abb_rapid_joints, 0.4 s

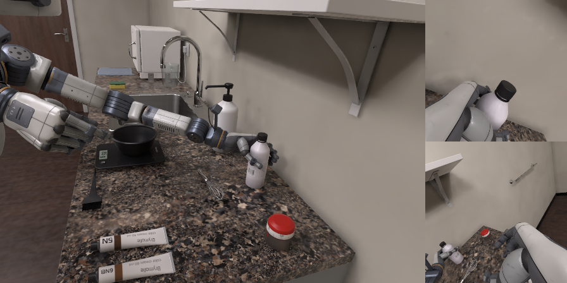R joints 49 6 -47 129 11 -95 108, 430 100 1165, 30 81 -49, 94 -35 -1, 31, tips 15 15 124, 15 78 125, 6 44 74, -10 40 66, -22 39 59. L joints 50 43 -38 43 25 -8 105, 692 445 1006, 86 -36 -36, -41 -91 -7, 53, tips 15 -15 124, 21 -82 126, 4 -84 125, -12 -79 122, -28 -76 109. Torso joints 620. Camera 814 -226 1378, -36 82 -44, 90 43 7
T_ROB_R: MoveAbsJ [48.7,6.1,-46.8,129.1,11.1,-95.4,107.8], vmax, fine, tool0;
T_ROB_R: g_MoveTo 30.7;
T_ROB_R: Set_thumb [14.6,15.2,124.2];
T_ROB_R: Set_index [14.8,78.2,125.1];
T_ROB_R: Set_middle [6.0,43.6,74.2];
T_ROB_R: Set_ring [-9.7,40.5,66.2];
T_ROB_R: Set_little [-21.6,39.3,59.4];
T_ROB_L: MoveAbsJ [49.9,42.8,-38.5,42.6,24.8,-8.0,105.0], vmax, fine, tool0;
T_ROB_L: g_MoveTo 53.0;
T_ROB_L: Set_thumb [15.4,-15.0,124.2];
T_ROB_L: Set_index [20.7,-81.6,125.5];
T_ROB_L: Set_middle [4.2,-84.4,125.2];
T_ROB_L: Set_ring [-12.3,-79.3,121.6];
T_ROB_L: Set_little [-28.0,-76.4,109.3];
Set_torso [620.0];

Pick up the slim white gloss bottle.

T_ROB_R: MoveAbsJ [48.7,6.1,-46.8,129.1,11.2,-95.4,107.8], vmax, fine, tool0;
T_ROB_R: g_MoveTo 30.9;
T_ROB_R: Set_thumb [14.6,15.2,124.3];
T_ROB_R: Set_index [14.7,78.4,125.1];
T_ROB_R: Set_middle [6.0,43.7,74.2];
T_ROB_R: Set_ring [-9.7,40.5,65.8];
T_ROB_R: Set_little [-20.6,39.1,59.2];
T_ROB_L: MoveAbsJ [51.5,41.0,-39.4,39.4,24.9,-6.9,104.4], vmax, fine, tool0;
T_ROB_L: g_MoveTo 43.9;
T_ROB_L: Set_thumb [15.4,-20.3,124.2];
T_ROB_L: Set_index [20.7,-73.3,125.6];
T_ROB_L: Set_middle [4.2,-84.4,125.5];
T_ROB_L: Set_ring [-12.3,-71.2,121.7];
T_ROB_L: Set_little [-27.9,-78.5,109.3];
